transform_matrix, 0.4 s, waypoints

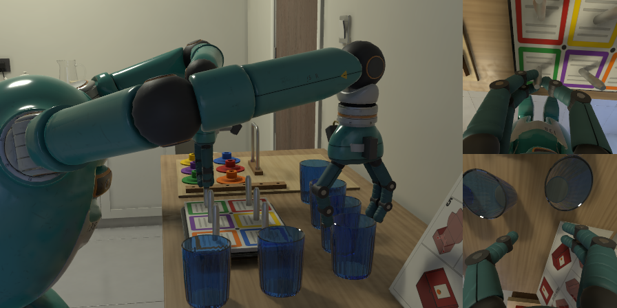R 586 -388 139, -1 3 -100, 97 25 0, 70, tips 0 -44 145, 12 43 146, -12 43 146. L 386 5 94, 1 3 -100, 0 -100 -3, 1, tips 0 10 144, 12 -10 146, -12 -7 146. Base. Camera 294 -1209 436, 12 97 -22, 99 -13 -1
right matrix: -0.253 0.967 -0.008 0.586 0.967 0.253 0.027 -0.388 0.028 -0.001 -1.000 0.139; gripper: 0.070; thumb: 0.000 -0.044 0.145; index: 0.012 0.043 0.146; middle: -0.012 0.043 0.146
left matrix: 1.000 0.005 0.014 0.386 0.005 -0.999 0.034 0.005 0.014 -0.034 -0.999 0.094; gripper: 0.001; thumb: 0.000 0.010 0.144; index: 0.012 -0.010 0.146; middle: -0.012 -0.007 0.146
base: 0.000 0.000 0.000

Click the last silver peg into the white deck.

right middle: -0.012 0.043 0.147
left matrix: 1.000 0.005 0.013 0.386 0.004 -0.999 0.036 0.006 0.014 -0.036 -0.999 0.089; gripper: 0.000; thumb: 0.000 0.003 0.142; index: 0.012 -0.001 0.143; middle: -0.012 -0.003 0.144
